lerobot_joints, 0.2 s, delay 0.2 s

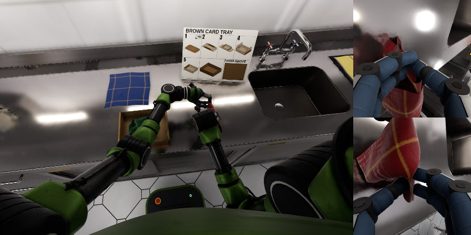R joints -14 -13 125 -9 -95 84, 453 -256 100, 43 -67 -61, 0 -67 74, 1, tips 0 -11 145, 12 7 146, -12 6 146. L joints -28 31 52 91 -66 87, 556 -255 88, -10 -74 -67, 0 -67 74, 0, tips 0 5 146, 12 -3 146, -12 -7 149. Torso joints 725. Base. Camera 98 -11 813, 48 -7 -88, -15 -99 0
{"right_j1.pos": -13.8, "right_j2.pos": -13.1, "right_j3.pos": 125.4, "right_j4.pos": -9.2, "right_j5.pos": -94.5, "right_j6.pos": 83.6, "right_grip.pos": 0, "right_thumb_x.pos": 0.0, "right_thumb_y.pos": -10.8, "right_thumb_z.pos": 145.1, "right_index_x.pos": 11.5, "right_index_y.pos": 7.3, "right_index_z.pos": 146.0, "right_middle_x.pos": -11.5, "right_middle_y.pos": 6.3, "right_middle_z.pos": 146.1, "left_j1.pos": -27.9, "left_j2.pos": 31.1, "left_j3.pos": 51.8, "left_j4.pos": 91.2, "left_j5.pos": -66.2, "left_j6.pos": 86.6, "left_grip.pos": 0, "left_thumb_x.pos": 0.0, "left_thumb_y.pos": 4.7, "left_thumb_z.pos": 146.1, "left_index_x.pos": 11.5, "left_index_y.pos": -2.8, "left_index_z.pos": 145.7, "left_middle_x.pos": -11.5, "left_middle_y.pos": -6.8, "left_middle_z.pos": 148.7, "t1.pos": 725.2, "forward.pos": 0.0, "left.pos": 0.0, "turn_left.pos": 0.0}

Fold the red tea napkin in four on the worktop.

{"right_j1.pos": -21.1, "right_j2.pos": -11.9, "right_j3.pos": 120.4, "right_j4.pos": -13.5, "right_j5.pos": -93.3, "right_j6.pos": 90.2, "right_grip.pos": 0, "right_thumb_x.pos": 0.0, "right_thumb_y.pos": -1.2, "right_thumb_z.pos": 141.0, "right_index_x.pos": 11.5, "right_index_y.pos": 1.2, "right_index_z.pos": 142.7, "right_middle_x.pos": -11.5, "right_middle_y.pos": -0.5, "right_middle_z.pos": 143.2, "left_j1.pos": -24.8, "left_j2.pos": 29.4, "left_j3.pos": 49.6, "left_j4.pos": 95.0, "left_j5.pos": -69.9, "left_j6.pos": 81.5, "left_grip.pos": 0, "left_thumb_x.pos": 0.0, "left_thumb_y.pos": -6.4, "left_thumb_z.pos": 141.1, "left_index_x.pos": 11.5, "left_index_y.pos": 1.7, "left_index_z.pos": 143.5, "left_middle_x.pos": -11.5, "left_middle_y.pos": 4.9, "left_middle_z.pos": 143.5, "t1.pos": 725.2, "forward.pos": 0.0, "left.pos": 0.1, "turn_left.pos": 0.0}
